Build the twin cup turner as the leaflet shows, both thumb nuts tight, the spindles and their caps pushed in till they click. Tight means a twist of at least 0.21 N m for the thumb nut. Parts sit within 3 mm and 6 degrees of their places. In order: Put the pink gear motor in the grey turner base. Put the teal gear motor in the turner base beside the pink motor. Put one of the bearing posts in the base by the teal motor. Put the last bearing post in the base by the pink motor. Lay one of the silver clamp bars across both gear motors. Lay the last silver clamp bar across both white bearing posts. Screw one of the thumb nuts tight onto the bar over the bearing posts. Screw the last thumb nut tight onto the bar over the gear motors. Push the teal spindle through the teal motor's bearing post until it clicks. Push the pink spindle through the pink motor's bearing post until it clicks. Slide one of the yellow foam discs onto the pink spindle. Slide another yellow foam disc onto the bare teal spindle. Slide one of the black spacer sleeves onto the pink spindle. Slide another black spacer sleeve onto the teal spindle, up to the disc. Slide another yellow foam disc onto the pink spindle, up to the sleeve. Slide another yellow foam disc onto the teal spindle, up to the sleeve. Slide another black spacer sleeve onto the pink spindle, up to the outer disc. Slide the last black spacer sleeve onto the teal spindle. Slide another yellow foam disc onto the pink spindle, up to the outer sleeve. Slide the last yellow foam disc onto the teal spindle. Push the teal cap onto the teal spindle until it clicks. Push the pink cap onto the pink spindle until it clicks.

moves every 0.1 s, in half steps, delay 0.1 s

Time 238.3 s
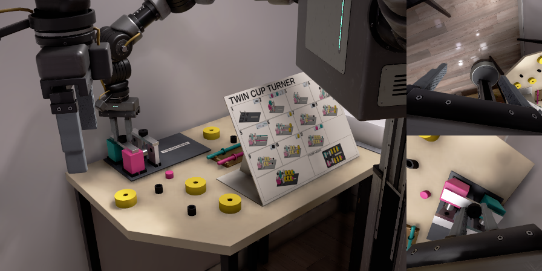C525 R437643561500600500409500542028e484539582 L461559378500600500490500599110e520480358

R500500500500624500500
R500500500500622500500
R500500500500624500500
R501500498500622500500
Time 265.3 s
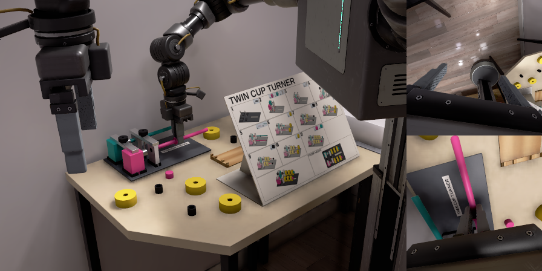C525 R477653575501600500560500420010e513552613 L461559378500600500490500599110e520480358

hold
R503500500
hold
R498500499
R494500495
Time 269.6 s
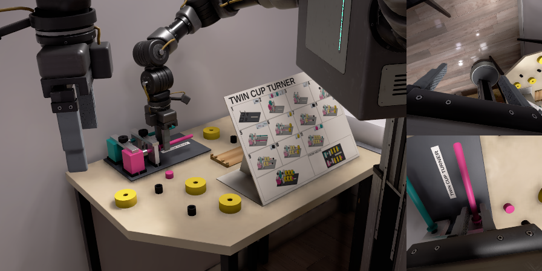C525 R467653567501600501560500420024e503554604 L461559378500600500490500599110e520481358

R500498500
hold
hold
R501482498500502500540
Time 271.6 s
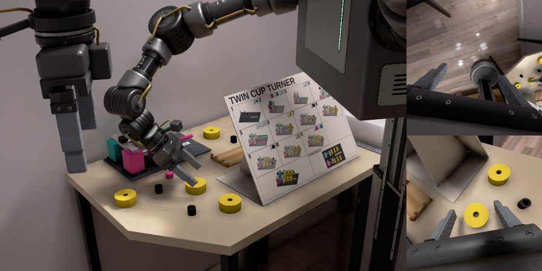C525 R493655524570570491486500401080e480561557 L461559378500600500490500599110e520480358

R502512501
R502526501
R502536501
R500536500
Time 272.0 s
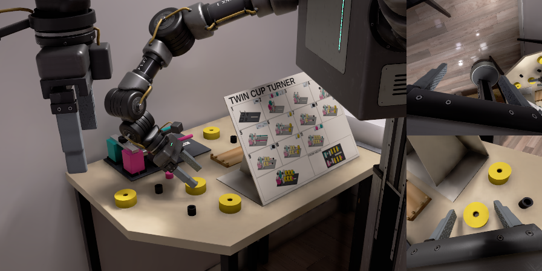C525 R493658524570570491486500401080e480564555 L461559378500600500490500599110e520481358

R500532500
R500526500
R500514500
hold
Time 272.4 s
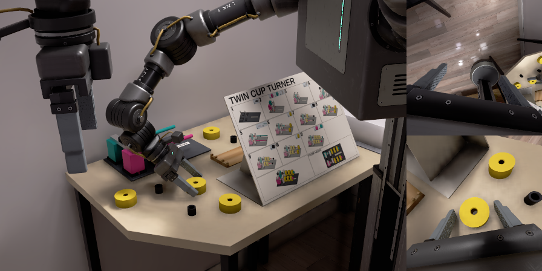C525 R493664524570570490486500401080e481568551 L461559378500600500490500599110e520481358

hold
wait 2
R500500500500500500468
hold
hold
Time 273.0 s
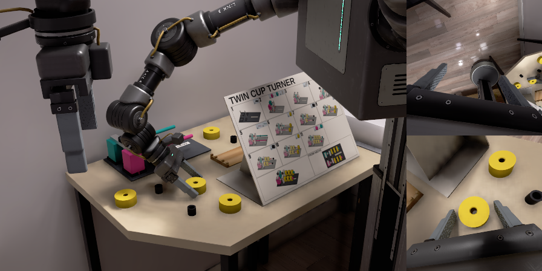C525 R493664524570571491486500401075e481568551 L461559378500600500490500599110e520481358

hold
hold
hold
hold
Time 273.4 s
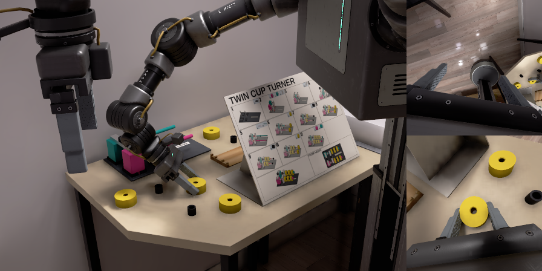C525 R493664524570571491486500401050e481568551 L461559378500600500490500599110e520481358

hold
R499484504500498503496
R499470514500496510500
R497458543502488527500
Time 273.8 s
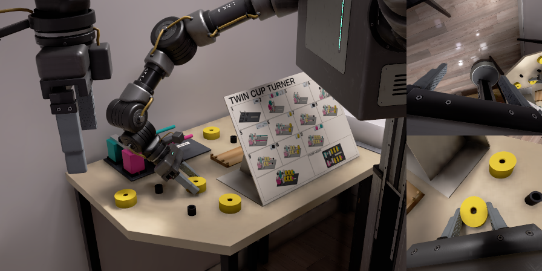C525 R492661525568573492488500401049e481565555 L461559378500600500490500599110e520480358

R497458572502478542500e511426625
R501460592501472557496
R509466601498468564500
R517472602493468568496
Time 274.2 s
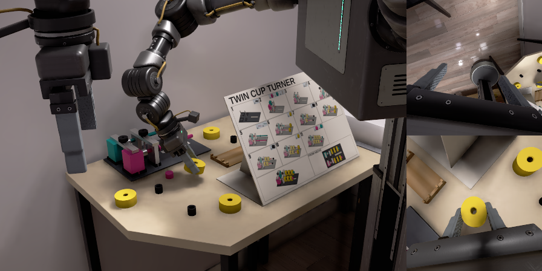C525 R493654542539592502505500400045e487551583 L461559378500600500490500599110e520481358

R519476602490466568500
R523480600487466566496
R526484594483468563500
R524488590480470561496
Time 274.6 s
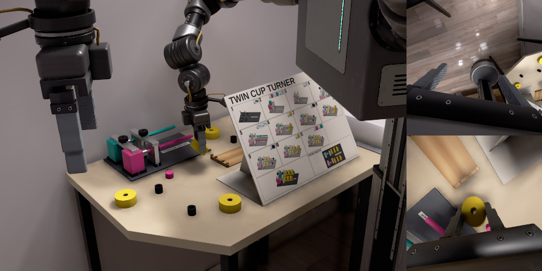C525 R497650561494600497529498404042e513545614 L461559378500600500490500599110e520481358

R520490584480472555500
R511496583476474553506
R500502584472472555500
R483508580472472555506
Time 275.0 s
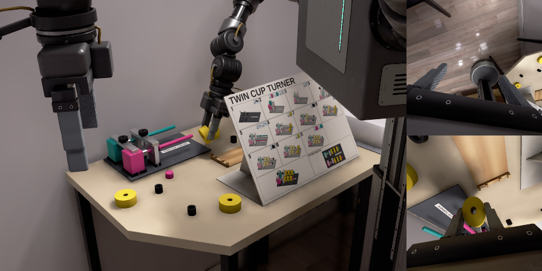C525 R500649578461589477546497411040e550540631 L462559378500600500490500599110e520481358

R464518566475472551500
R458526538479478540506
R466522511487486523500
R480514497493494509506
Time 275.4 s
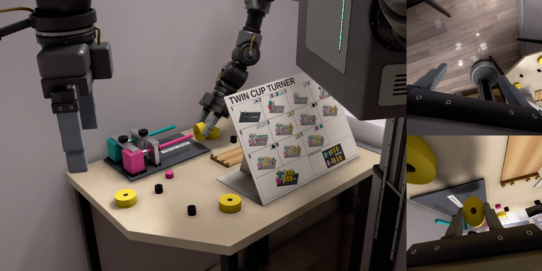C525 R493652587444572459559500420039e549544630 L461559378500600500490500599110e520481358

R492506494
R499502494500500500506
hold
hold
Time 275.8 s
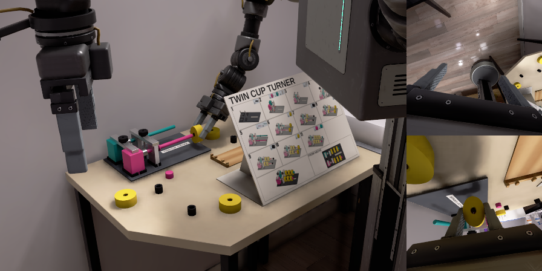C525 R492653586443571458560500420038e548545630 L462559378500600500490500599110e520481358

R496500499500498500506
R492500497
R491498493
R492498491
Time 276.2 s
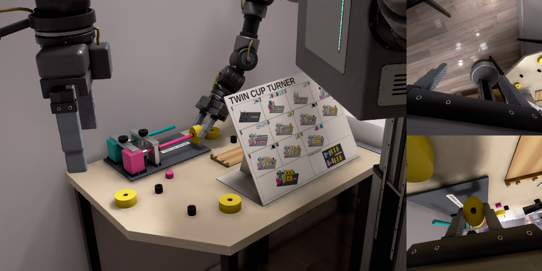C525 R491653585444571457560500420038e548545630 L461559378500600500490500599110e520481358

R490500490
R489500491500500500506
R487500490
R484500488
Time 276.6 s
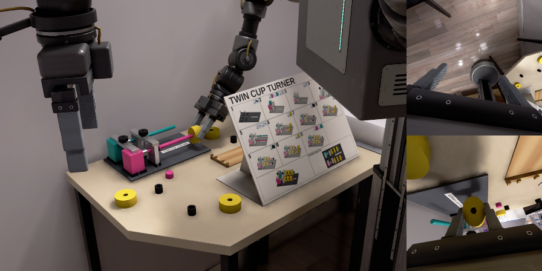C525 R490653585444572458560500420040e547545630 L462559378500600500490500599110e520481358

R486498489499498502506
R486498489499498502506 L498502496
R486498489499500502506
R486498489499500502506
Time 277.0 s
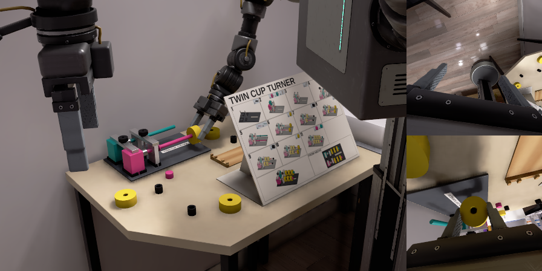C525 R489653584444571457561500420050e547546630 L462559378500600500490500599110e520481358

R495500496499500502506
R503500502500500500506 L499500502
hold
R502500501500500500506 L503498502
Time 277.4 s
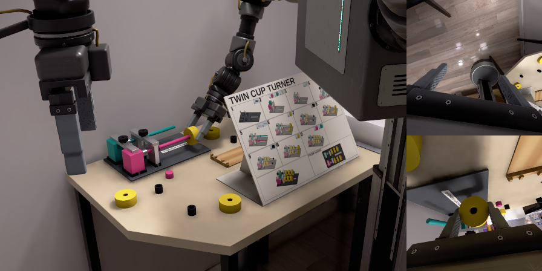C525 R488653583444571457561500420053e546546629 L461559378500600500489500599110e520481358

hold
hold
R480498484
R458498467500500500506
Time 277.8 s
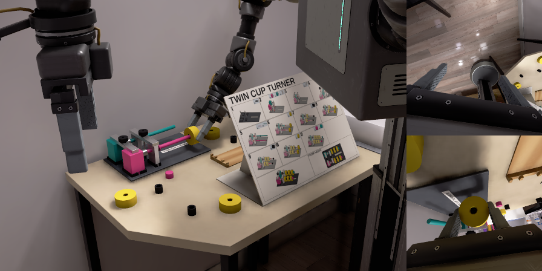C525 R487653583444571457561500420054e545546629 L462559378500600500490500599110e520481358

R439500452
R428500446
R426500445
R431498446
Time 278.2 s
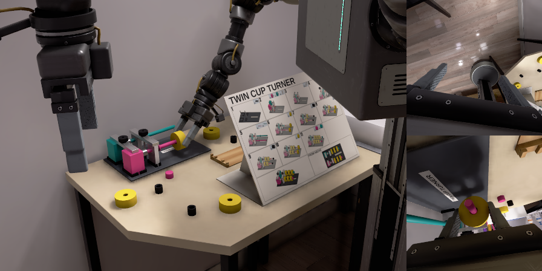C525 R474653572444571457561500420054e537550626 L461559378500600500490500599110e520481358

R446498458
R465500473
R484500488
R495498496
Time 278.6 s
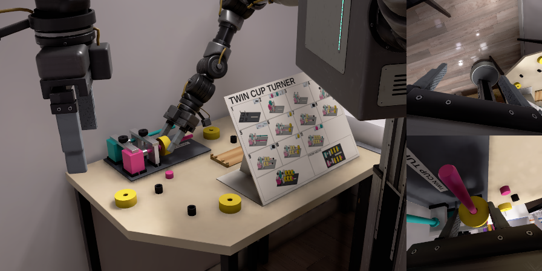C525 R465653566444571457561500420054e531553623 L461559378500600500490500599110e520481358

hold
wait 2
R500500500500500500513
hold
hold
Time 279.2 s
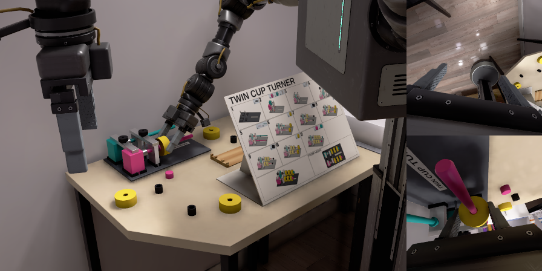C525 R465653566444571457561500420064e530553623 L462559378500600500490500599110e520481358

hold
hold
hold
R505482504500500500512
R513468510502498497500
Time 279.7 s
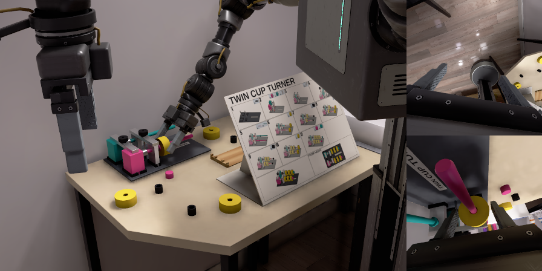C525 R465652566444571457561500420080e531552623 L461559378500600500490500599110e520481358

R529466525512492484500
R545478540523486470500
R557494557536482460500
R564508568545478452500
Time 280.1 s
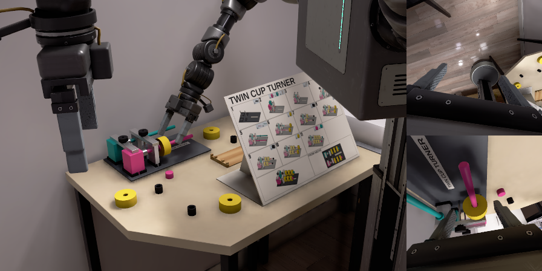C525 R474647574460585465567500426079e535544627 L462559378500600500490500599110e520481358

R566516575549476450500
R565514579552476450500
R567514580555476452500
R567512580559474454500
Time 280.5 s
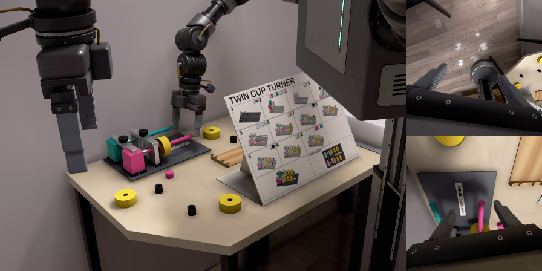C525 R487650589495600494578500438079e527542623 L461559378500600500490500599110e520481358

R565510579562474457500e413510449
R560508580562476460500e409514441
R557508580562476463500
R554508578562476467500
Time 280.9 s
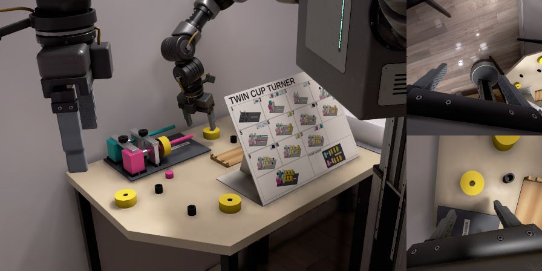C525 R499652605519592535588500452079e511545613 L462559378500600500490500599110e520481358

R541510558548480477500
R526514538534486486500
R514512518519494492500
hold
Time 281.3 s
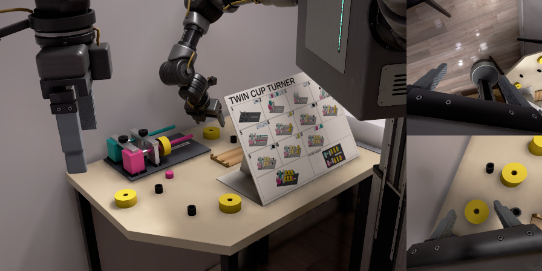C525 R505655613525577559592500461079e503553604 L461559378500600500490500599110e520481358

R502500501
hold
hold
hold
R500514500
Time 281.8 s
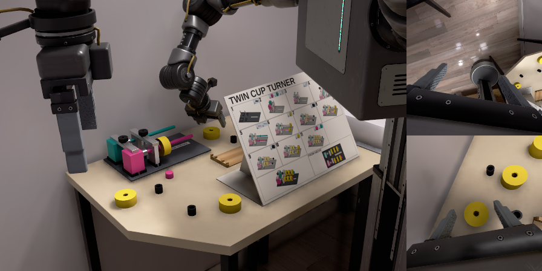C525 R505655614525576559592500461079e502553603 L462559378500600500490500599110e520481358

R502526501
R502534501
R500536500
R500532500
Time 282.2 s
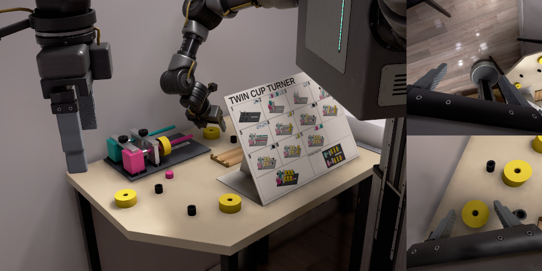C525 R506661614525576560592500461079e502557601 L461559378500600500490500599110e520481358

R500526500
hold
hold
R500500500
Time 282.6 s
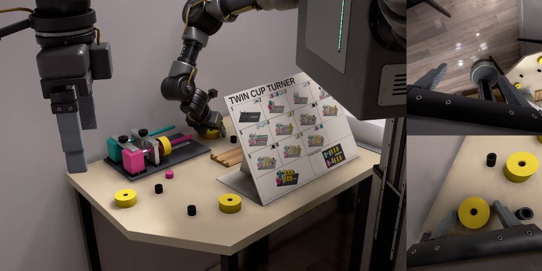C525 R506664614525576559592500461079e502560600 L462559378500600500490500599110e520481358

hold
hold
R500500500500500500468
hold
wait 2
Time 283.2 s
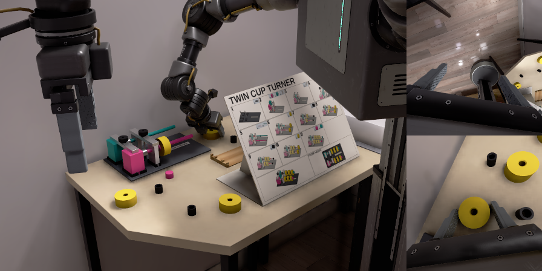C525 R506664614525576559592500461057e502560600 L462559378500600500490500599110e520481358

hold
hold
hold
hold
R498486499496500502496
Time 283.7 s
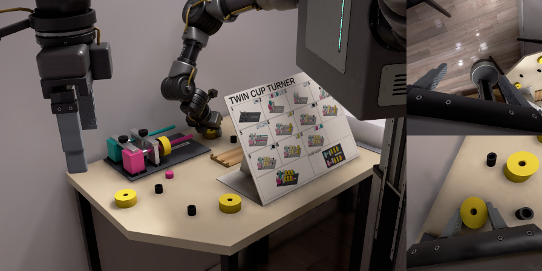C525 R506664614525576559592500461049e502560600 L462559378500600500490500599110e520481358

R494472498489500507500
R484472495472502519500
R473480492455506531496
R465488490444508540506
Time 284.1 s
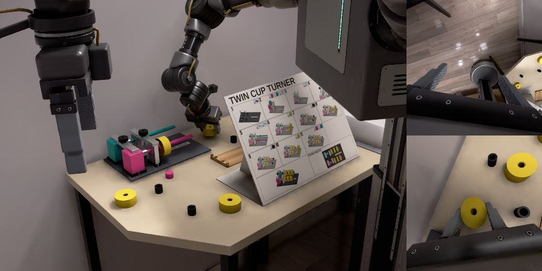C525 R503660613519585549592503460046e511550612 L461560378500600500490500599110e520481358

R457490489437508547506
R455490490438510553506
R450488489438514556506
R449484488440516557506
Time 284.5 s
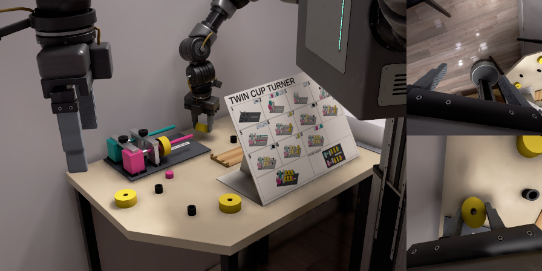C525 R495658611491599510586513450044e538542628 L462559378500600500490500599110e520481358

R448482492442516558506
R449478493443518560506
R451478495444520558506
R454482494452520551506
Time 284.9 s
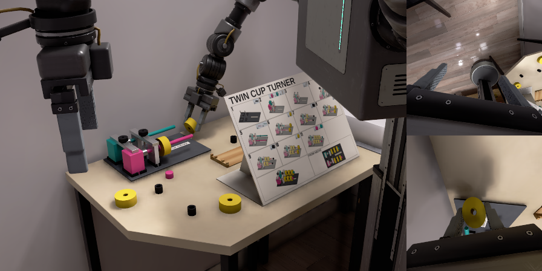C525 R485655609453585477572521433042e549541631 L462559378500600500490500599110e520481358

R459488491461516543500
R469496488475510529506
R480504487487504513500
R489504491496502505506
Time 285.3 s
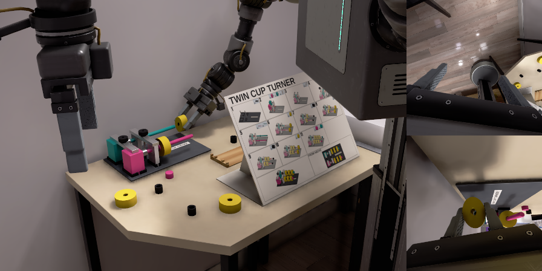C525 R477653607432564465559521422040e545549628 L461559378500600500490500599110e520481358

hold
R503500500500500500506
hold
hold
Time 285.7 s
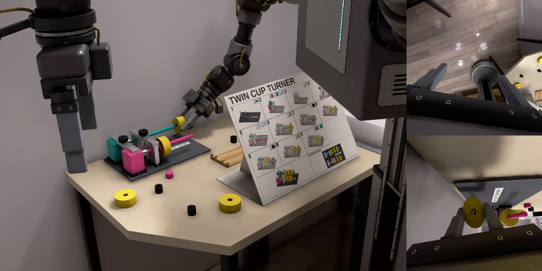C525 R476653606431563464559520422040e544550628 L462559378500600500490500599110e520481358

R495500496501500498506
R489500491
R489500489
R490500490
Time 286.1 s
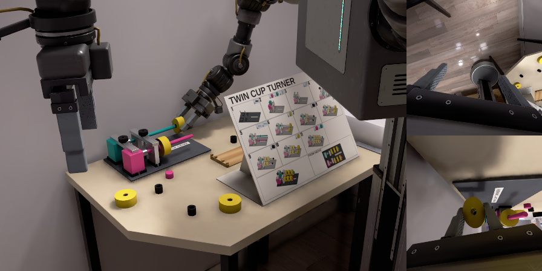C525 R475653605431563465559520422039e543550628 L462559378500600500490500599110e520481358

R489500491
R486500489
R484498485499498502506
R482498484
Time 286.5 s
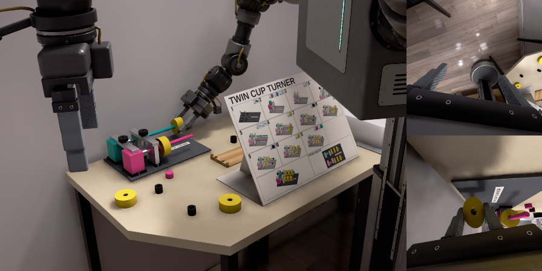C525 R475653605432564465559520422039e543550628 L462559378500600500490500599110e520481358

R481500485 L498502496
R484498485499498502506
R484498485499498502506
R484498485499500502506
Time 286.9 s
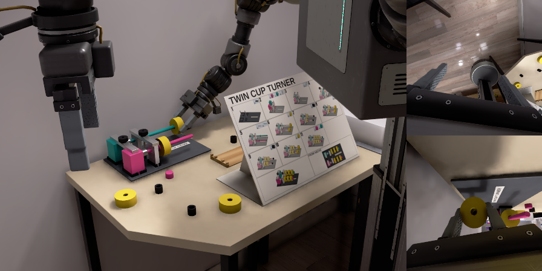C525 R474653605432564465559521422049e543550628 L462559378500600500490500599110e520481357

R487502490499500502506
R498500499499500502506 L498502499
R506500502500500500506 L500498503
hold
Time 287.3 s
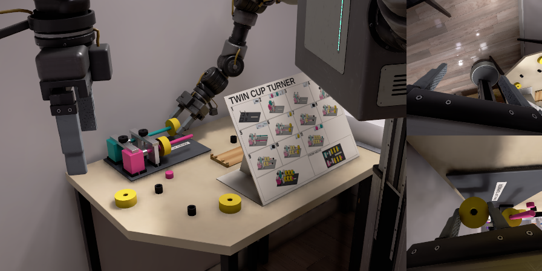C525 R471653602431563464560521422054e542550627 L462560377500600500489500599110e520481357

R503500502500500500506
hold
R498500499 L500502497
hold
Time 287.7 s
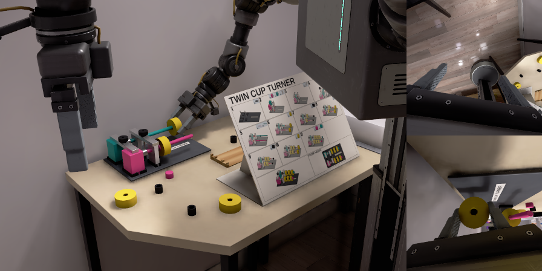C525 R472654603431563464559521422055e542550628 L461559378500600500490500599110e520481358

hold
R480498484
R457498467500500500506
R437500451
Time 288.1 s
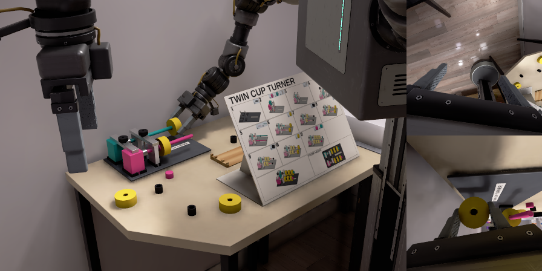C525 R470653601431563464559521422056e540551627 L462559378500600500490500599110e520481358

R428500446
R425500444
R432500447
R446500458
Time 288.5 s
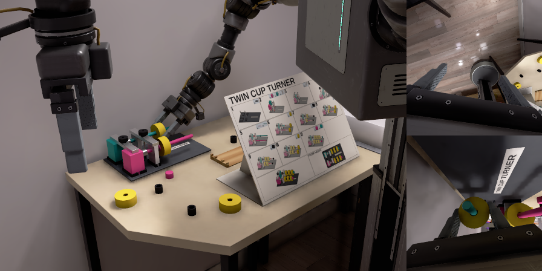C525 R456653591431563464559520422056e532555623 L461559378500600500490500599110e520481358

R464500472
R483500486
hold
hold
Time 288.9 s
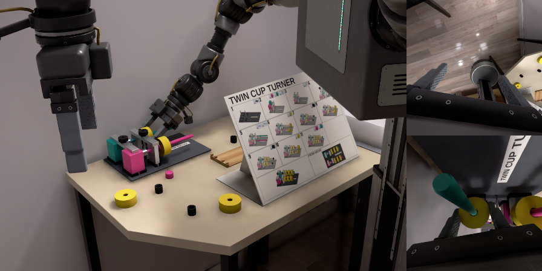C525 R450654586431563465559521422056e529556621 L462559378500600500490500599110e520481358

hold
R500498497500500500512
hold
hold
hold
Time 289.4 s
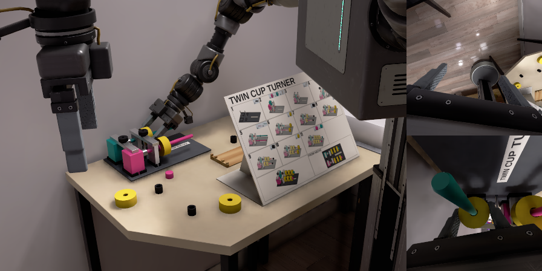C525 R449653586431563465559521422068e529556621 L461559378500600500490500599110e520481358

hold
L500500500
hold
hold
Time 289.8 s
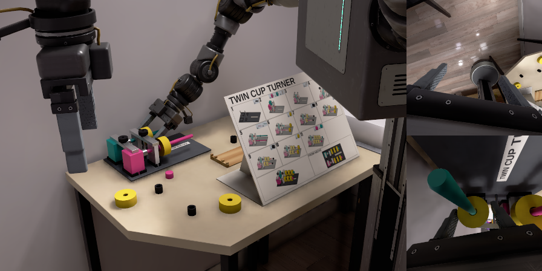C525 R449653585431563464559521422068e529556621 L461559378500600500490500599110e520481358

hold
R510482503501498498500
R525466510505496497500
R556460526517486485500
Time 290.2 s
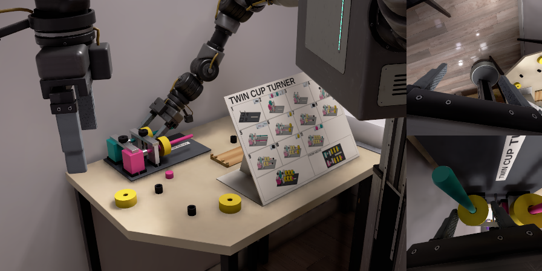C525 R451650586432565465560521423068e531552623 L461559378500600500490500599110e520481358

R586470542531472471500
R611484559542462459500
R627500569550458455500
R632510575557458456500
